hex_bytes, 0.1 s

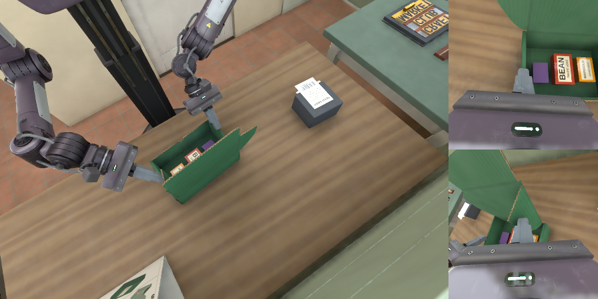R -225 546 174, 80 58 -15, -44 41 -80, 0. L -85 640 378, 38 75 -54, -81 0 -58, 0. Base. Camera 732, -9 91 41, 100 9 0

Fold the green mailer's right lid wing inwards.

8247D4881800800800FEE800800800800800800FFF800800800
